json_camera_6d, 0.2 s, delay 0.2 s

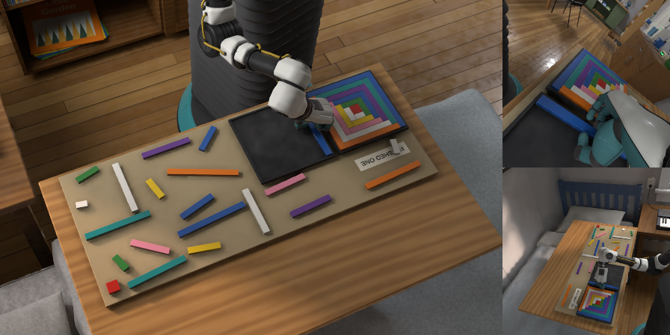R 160 -113 1865, -6 48 87, 91 -34 25, 13, tips 18 27 107, 17 66 108, 6 43 74, -10 40 66, -22 39 59. Base. Camera 1563, 4 -51 -86
{"arm": {"position": [0.160, -0.113, 1.865], "rotation": [-0.420, -0.806, 0.416, 0.905, -0.343, 0.250], "gripper": 0.013, "thumb": [0.018, 0.027, 0.107], "index": [0.017, 0.066, 0.108], "middle": [0.006, 0.043, 0.074], "ring": [-0.010, 0.040, 0.066], "little": [-0.022, 0.039, 0.059]}, "base": [0.000, 0.000, 0.000]}

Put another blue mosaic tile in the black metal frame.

{"arm": {"position": [0.138, -0.102, 1.833], "rotation": [-0.284, -0.849, 0.446, 0.957, -0.224, 0.182], "gripper": 0.013, "thumb": [0.018, 0.027, 0.107], "index": [0.017, 0.066, 0.108], "middle": [0.006, 0.043, 0.074], "ring": [-0.010, 0.040, 0.065], "little": [-0.022, 0.039, 0.059]}, "base": [0.000, 0.000, 0.000]}
